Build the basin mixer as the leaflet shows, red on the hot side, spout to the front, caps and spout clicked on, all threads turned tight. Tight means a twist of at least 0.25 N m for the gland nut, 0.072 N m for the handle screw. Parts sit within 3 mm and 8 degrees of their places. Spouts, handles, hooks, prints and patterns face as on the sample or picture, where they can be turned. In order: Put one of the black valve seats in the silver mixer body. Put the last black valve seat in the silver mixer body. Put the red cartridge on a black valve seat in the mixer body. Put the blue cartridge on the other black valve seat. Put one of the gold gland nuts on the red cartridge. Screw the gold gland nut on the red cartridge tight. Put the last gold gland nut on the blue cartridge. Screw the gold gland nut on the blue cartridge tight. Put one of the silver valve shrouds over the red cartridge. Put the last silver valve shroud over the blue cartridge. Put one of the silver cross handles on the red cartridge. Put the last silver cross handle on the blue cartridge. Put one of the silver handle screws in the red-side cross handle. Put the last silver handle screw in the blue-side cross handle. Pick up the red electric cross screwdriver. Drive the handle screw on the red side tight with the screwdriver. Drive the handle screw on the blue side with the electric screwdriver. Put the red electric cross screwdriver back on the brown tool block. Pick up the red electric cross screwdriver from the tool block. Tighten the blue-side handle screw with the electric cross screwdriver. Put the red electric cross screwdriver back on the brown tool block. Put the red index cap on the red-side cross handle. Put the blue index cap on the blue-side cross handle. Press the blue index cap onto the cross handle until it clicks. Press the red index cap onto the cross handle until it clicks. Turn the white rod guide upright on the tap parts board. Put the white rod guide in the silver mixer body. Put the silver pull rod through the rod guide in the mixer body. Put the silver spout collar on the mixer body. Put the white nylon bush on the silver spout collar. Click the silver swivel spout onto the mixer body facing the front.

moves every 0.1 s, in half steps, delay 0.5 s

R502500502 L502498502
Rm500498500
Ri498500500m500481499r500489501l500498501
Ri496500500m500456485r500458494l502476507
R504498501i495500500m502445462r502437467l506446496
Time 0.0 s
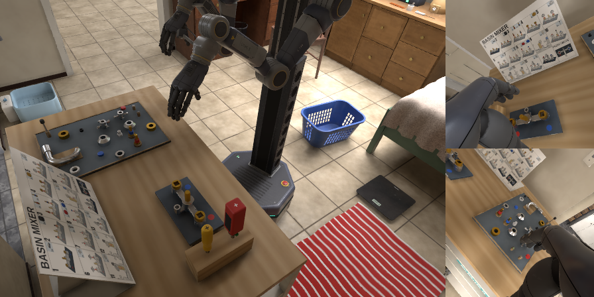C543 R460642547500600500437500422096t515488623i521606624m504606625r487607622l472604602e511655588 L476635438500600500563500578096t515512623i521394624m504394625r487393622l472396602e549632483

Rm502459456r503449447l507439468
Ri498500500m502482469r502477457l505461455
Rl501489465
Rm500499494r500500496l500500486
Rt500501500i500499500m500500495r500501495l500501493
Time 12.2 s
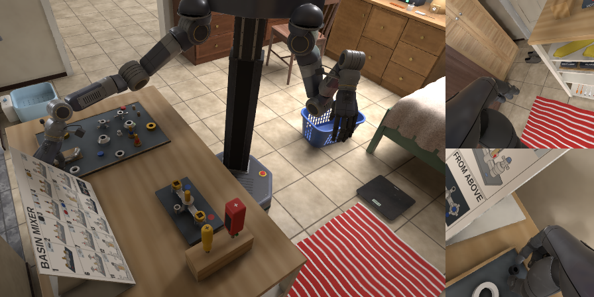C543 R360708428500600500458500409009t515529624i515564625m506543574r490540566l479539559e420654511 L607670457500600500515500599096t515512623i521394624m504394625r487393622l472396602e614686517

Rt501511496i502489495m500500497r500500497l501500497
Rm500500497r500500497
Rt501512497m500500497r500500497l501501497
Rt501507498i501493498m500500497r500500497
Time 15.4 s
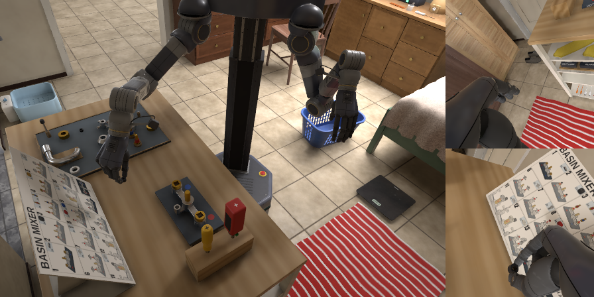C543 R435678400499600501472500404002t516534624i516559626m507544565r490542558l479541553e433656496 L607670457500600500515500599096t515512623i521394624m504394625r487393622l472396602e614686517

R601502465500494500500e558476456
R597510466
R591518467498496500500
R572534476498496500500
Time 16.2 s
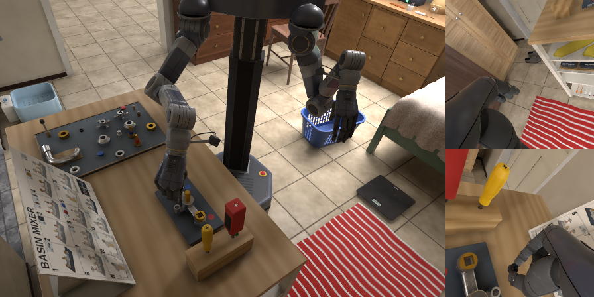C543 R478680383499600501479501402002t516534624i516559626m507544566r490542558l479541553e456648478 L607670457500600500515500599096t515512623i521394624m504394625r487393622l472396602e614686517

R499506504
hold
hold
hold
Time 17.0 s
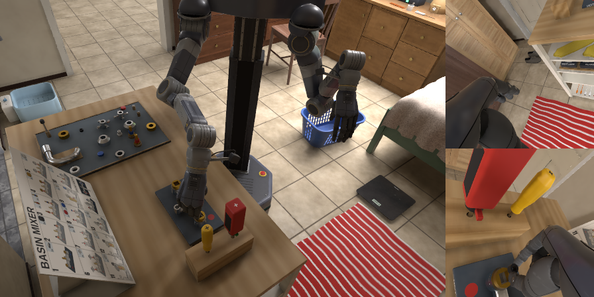C543 R488691379500600501481501402003t515534624i516559626m507544566r490541559l478541554e462650477 L607670457500600500515500599096t515512623i521394624m504394625r487393622l472396602e614686517

hold
R500504510498500502500
R504508516
R504510516498500502500
R501508514498500502500
R500504508
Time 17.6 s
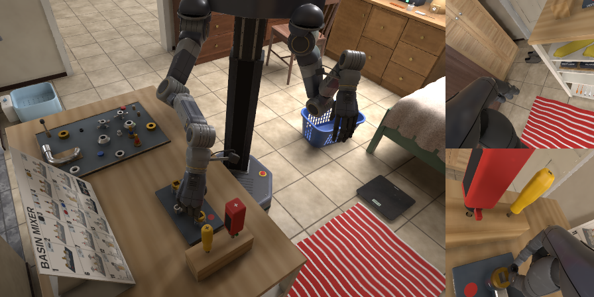C543 R487691379500600501481501402003t515534624i516559626m507544566r490541559l478541554e461650477 L607670457500600500515500599096t515512623i521394624m504394625r487393622l472396602e614686517

hold
hold
hold
R498502502
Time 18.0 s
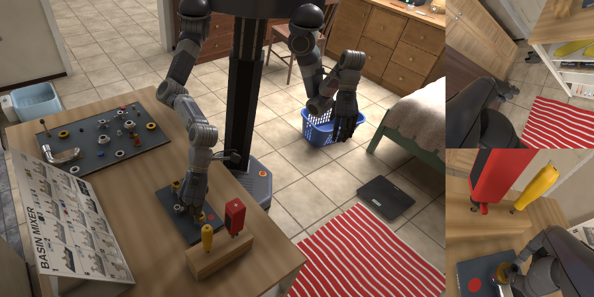C543 R488693382498600500481499402003t515534624i516559626m507544566r490541559l478541554e461653479 L607670457500600500515500599096t515512623i521394624m504394625r487393622l472396602e614686517

R498506502502500498500
R498508502
R498508502t500503499i500496499
Rt500501500i500499500
Rt500499500i500501500
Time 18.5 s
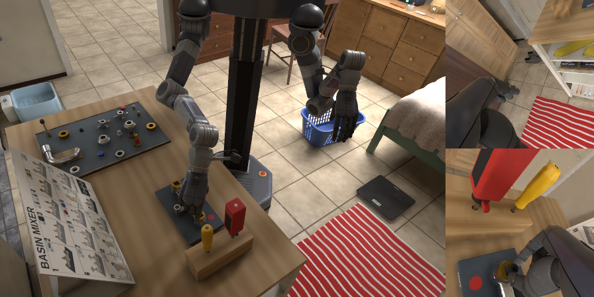C543 R488693382498600499481499402003t515534624i516559626m507544566r490541559l478541554e460653479 L607670457500600500515500599096t515512623i521394624m504394625r487393622l472396602e614686517

Rt500498500i500503500
Rt500497500i500504500
Rt500496500i499506500
Ri499507500m500499503r500500502l500500502
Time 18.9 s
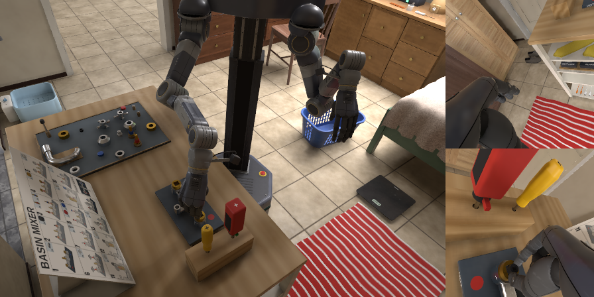C543 R488694382499600500481500402003t515533624i516559626m507544566r490541559l478541554e461654479 L607670457500600500515500599096t515512623i521394624m504394625r487393622l472396602e614686517

Rt500499500i499507500m500498504r500499505l500500503
Ri500502500m500498504
Ri500499500m500499503r500499503
Rr500500502l500500501
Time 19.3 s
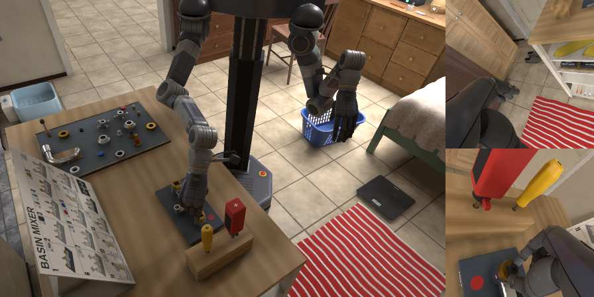C543 R488695382499600500481500402007t515530625i516560625m507544566r490541559l478541554e461654479 L607670457500600500515500599096t515512623i521394624m504394625r487393622l472396602e614686517

Rm499501502l500500501
hold
R498496502r500500501
R498480502m500501502l501499501
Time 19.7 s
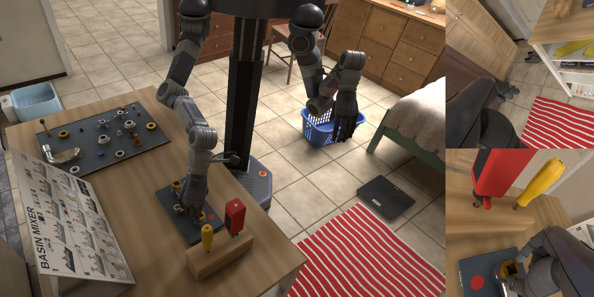C543 R488695382499600500481500402010t515529625i515566625m507542571r490540565l478541557e461654479 L607670457500600500515500599096t515512623i521394624m504394625r487393622l472396602e614686517

R495462505
R483450516e476488501
R468446530500498500500t500498500i500502500l500499501
R445454547500496500500
R428470561500496500500t500498500
R417486568500496500500
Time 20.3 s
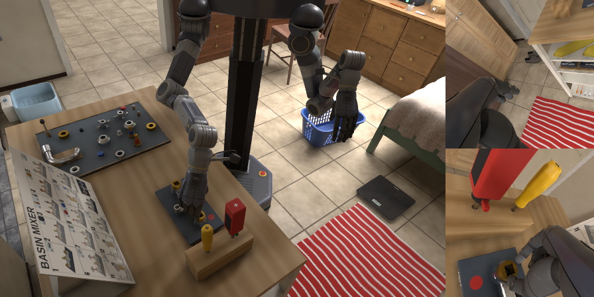C543 R488691382499600500481500402010t515529625i515565625m506543574r490540566l478540559e460653479 L607670457500600500515500599096t515512623i521394624m504394625r487393622l472396602e614686517

R415496570502496500500e439532559
R415500570502494500500e444530562
R417498570e453530564
R417498570500496500500e460528566
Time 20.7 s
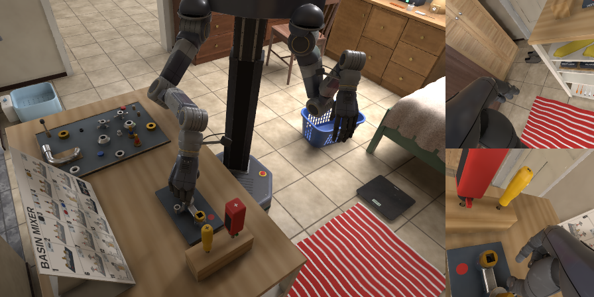C543 R479682389498600500483499402013t515527625i515567625m506543574r490540566l478539559e452654482 L607670457500600500515500599096t515512623i521394624m504394625r487393622l472396602e614686517

R419498569502494500500
R417500570502494500500
R417500570500494500500
R417500570500494500500
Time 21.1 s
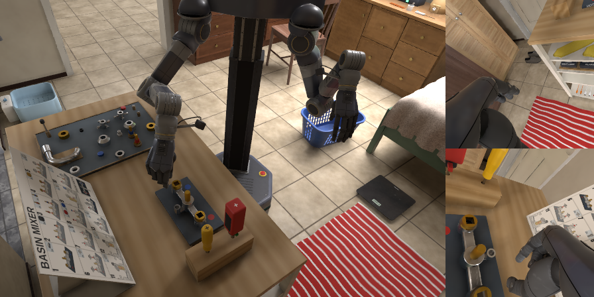C543 R459681406498600500486499401014t515526625i515567625m506543574r490540566l478539560e437663499 L607670457500600500515500599096t515512623i521394624m504394625r487393622l472396602e614686517

R419498569502496500500
R419498569502496500500e480508558
R417498568502494500500
R417498570500494500500
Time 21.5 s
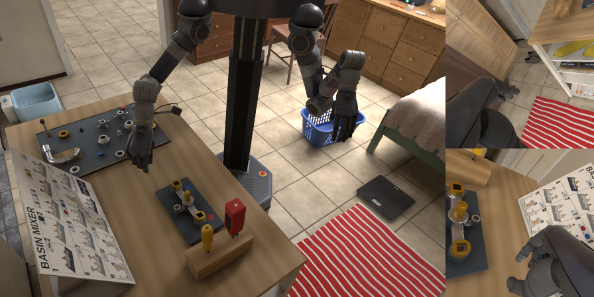C543 R443681419499600499490499401014t515526625i515567625m506543574r490540566l478539560e431667510 L607670457500600500515500599096t515512623i521394624m504394625r487393622l472396602e614686517

R419498569500496500500
R419498569500496500500
R419500569502494500500
R417500570502494500500e484490540
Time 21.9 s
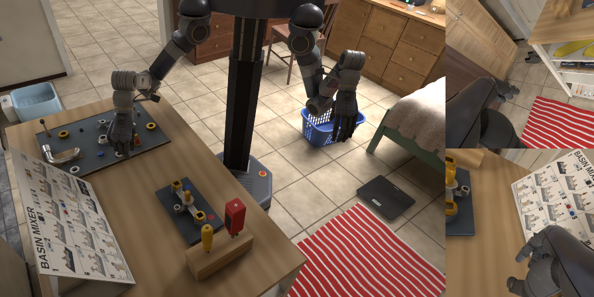C543 R425681434499600500494500400014t515526625i515567625m506543574r490540566l478539560e428671524 L607670457500600500515500599096t515512623i521394624m504394625r487393622l472396602e614686517

R417498568500494500500e484486538
R419498569500496500500e485484532
R419498569500496500500e484482528
R419498569500496500500
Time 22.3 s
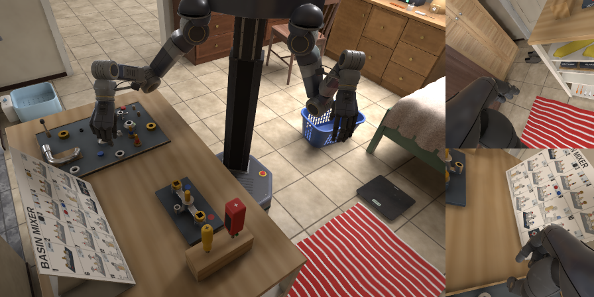C543 R405681451499600500498500400014t515526625i515567625m506543574r490540566l478539560e426673537 L607670457500600500515500599096t515512623i521394624m504394625r487393622l472396602e614686517

R419498569500494500500
R419500569
R419502569502496502500
R423514567500496502500
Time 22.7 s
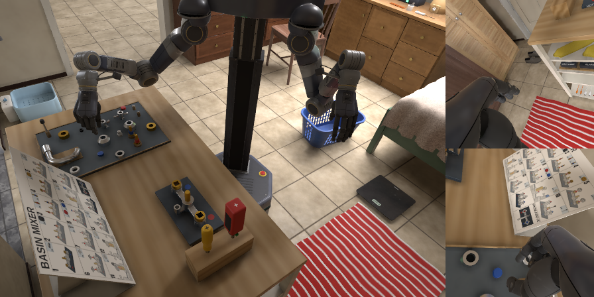C543 R387681466500600500502500400014t515526625i515567625m506543574r490540566l478539560e423669545 L607670457500600500515500599096t515512623i521394624m504394625r487393622l472396602e614686517

R428528561500496500500
R443546548500496500500
R462558533
R484558518500498502500e503504505
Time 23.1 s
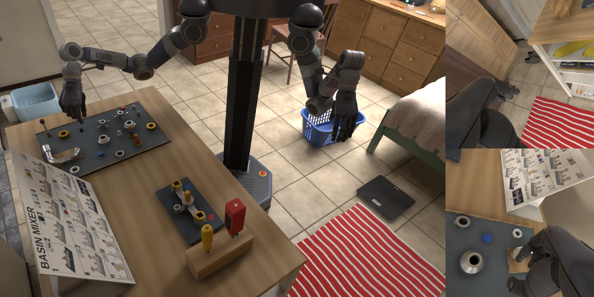C543 R371681479500600500505500400014t515526625i515567625m506543574r490540566l478539560e419666548 L607670457500600500515500599096t515512623i521394624m504394625r487393622l472396602e614686517

R495548507
R500526502
R502508502
R502498502
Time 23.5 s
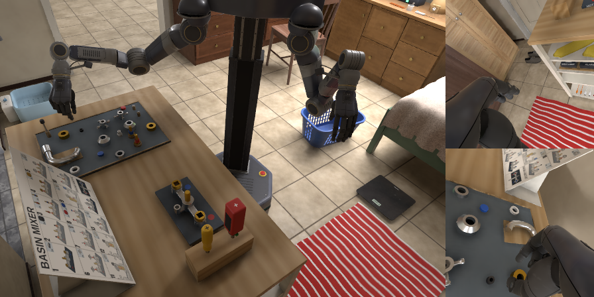C543 R356691492500600500509500400014t515526625i515567625m506543574r490540566l478539560e416661550 L607670457500600500515500599096t515512623i521394624m504394625r487393622l472396602e614686517

hold
hold
hold
R504498501
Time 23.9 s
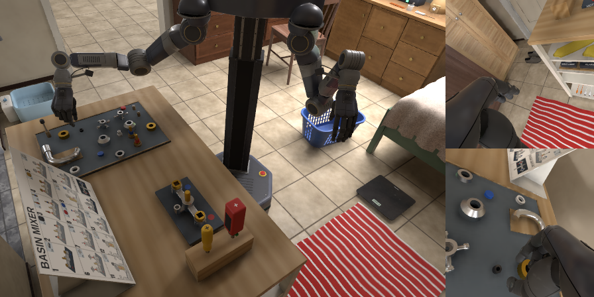C543 R355698492500600500509500400014t515526625i515567625m506543574r490540566l478539560e417662551 L607670457500600500515500599096t515512623i521394624m504394625r487393622l472396602e614686517

hold
R504498501
hold
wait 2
R511512502
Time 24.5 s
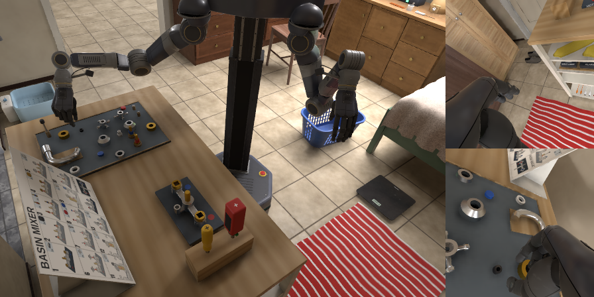C543 R356698492499600500509500400014t515526625i515567625m506543574r490540566l478539560e417662551 L607670457500600500515500599096t515512623i521394624m504394625r487393622l472396602e614686517

R518526500500498500500
R518536500
R513538501500500498500
R507532503
R502522502500500500500
R502510502
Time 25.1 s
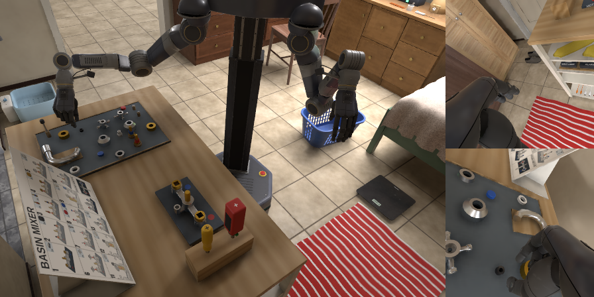C543 R358701492499600500510500400014t515526625i515567625m506543574r490540566l478539560e419664551 L607670457500600500515500599096t515512623i521394624m504394625r487393622l472396602e614686517

hold
hold
Rt501505500i500496500
Rt501506500
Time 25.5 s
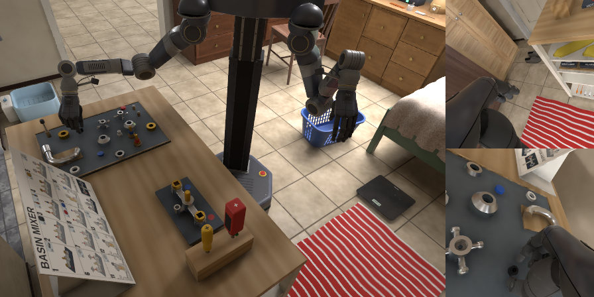C543 R359707492500600500510500400014t515526625i515567625m506543574r490540566l478539560e421667551 L607670457500600500515500599096t515512623i521394624m504394625r487393622l472396602e614686517

Rt500506500i500495500
R500502502t500505500i500494500
Rt500505500i501494500
Rt500505500i501493500
Rt500505500i501492500
